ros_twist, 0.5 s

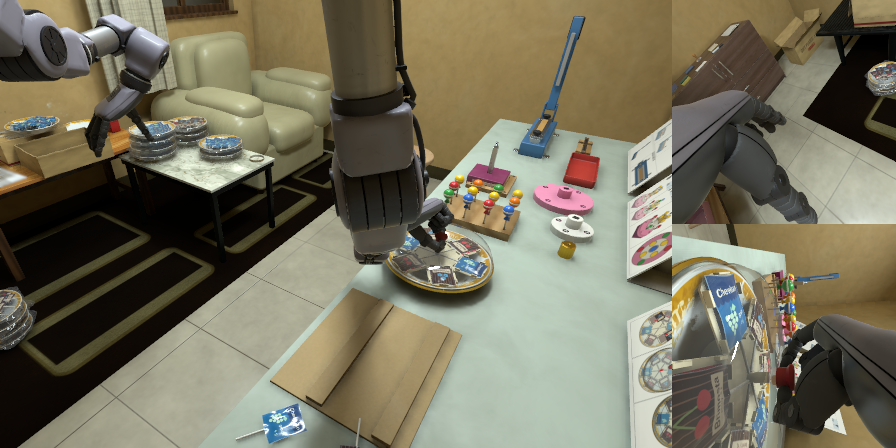R 337 -501 77, -18 -75 -64, 88 -41 23, 6, tips 13 32 108, 22 60 109, 5 45 62, -12 43 56, -28 40 51. L 567 236 210, 8 -2 -100, 49 -87 6, 96, tips 15 12 123, 26 -105 124, 5 -106 125, -16 -106 122, -40 -102 103. Base. Camera -369 -214 572, 84 -5 -54, -5 -100 3

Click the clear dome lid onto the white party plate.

right_twist: {linear: {x: 0.000, y: 0.000, z: 0.004}, angular: {x: 0.00, y: 0.00, z: 0.00}}
right_gripper: {position: 0.000}
right_thumb: {thumb_x: 0.000, thumb_y: 0.000, thumb_z: 0.000}
right_index: {index_x: 0.000, index_y: -0.002, index_z: -0.003}
right_middle: {middle_x: 0.000, middle_y: 0.000, middle_z: 0.000}
right_ring: {ring_x: 0.000, ring_y: 0.000, ring_z: 0.000}
right_little: {little_x: 0.000, little_y: 0.000, little_z: 0.000}
left_twist: {linear: {x: 0.000, y: 0.000, z: 0.000}, angular: {x: 0.00, y: 0.00, z: 0.00}}
left_gripper: {position: 0.096}
left_thumb: {thumb_x: 0.000, thumb_y: 0.000, thumb_z: 0.000}
left_index: {index_x: 0.000, index_y: 0.000, index_z: 0.000}
left_middle: {middle_x: 0.000, middle_y: 0.000, middle_z: 0.000}
left_ring: {ring_x: 0.000, ring_y: 0.000, ring_z: 0.000}
left_little: {little_x: 0.000, little_y: 0.000, little_z: 0.000}
cmd_vel: {linear: {x: 0.000, y: 0.000}, angular: {z: 0.000}}
